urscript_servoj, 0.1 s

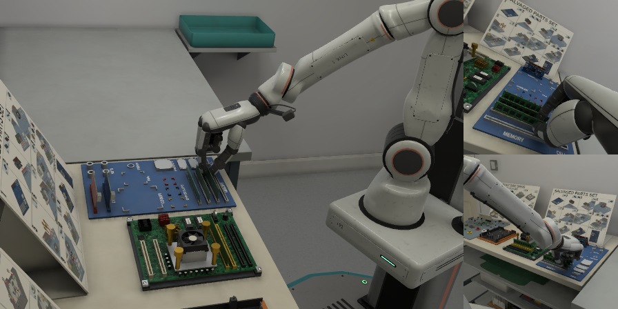R joints 54 -7 140 76 33 -106, 444 -293 35, 27 5 -96, 87 -45 22, 0, tips 21 59 175, 23 78 178, 10 64 89, -14 61 79, -31 60 72. Torso joints 357. Base. Camera 1209 690 791, -56 -66 -49, -80 60 11
servoj([0.9502, -0.1171, 2.4350, 1.3309, 0.5673, -1.8430])
rq_move(255)
set_thumb([0.021, 0.059, 0.175])
set_index([0.023, 0.078, 0.178])
set_middle([0.010, 0.064, 0.089])
set_ring([-0.014, 0.061, 0.079])
set_little([-0.031, 0.060, 0.072])
set_torso([0.357])
set_base([0.000, 0.000, 0.0000])

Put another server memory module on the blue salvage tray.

servoj([0.9159, -0.1385, 2.4563, 1.3990, 0.4954, -1.8801])
rq_move(254)
set_thumb([0.022, 0.066, 0.173])
set_index([0.024, 0.072, 0.176])
set_middle([0.009, 0.064, 0.089])
set_little([-0.030, 0.059, 0.072])
